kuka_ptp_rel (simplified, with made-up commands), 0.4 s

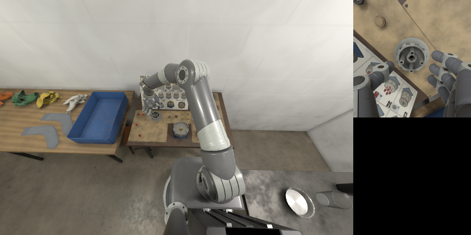R joints -15 56 29 83 -47 58 -97, 584 359 85, -1 0 -100, -72 69 1, 74, tips 0 -50 176, 30 48 178, 0 47 178, -30 48 178. Torso joints 845. Camera 11 159 875, 55 1 -84, 3 -100 0

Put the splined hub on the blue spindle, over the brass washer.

PTP_REL {A1 -0.32, A2 0.45, A3 -0.30, A4 -0.06, A5 -0.37, A6 -0.82, A7 0.27}
GRIP(73.6)
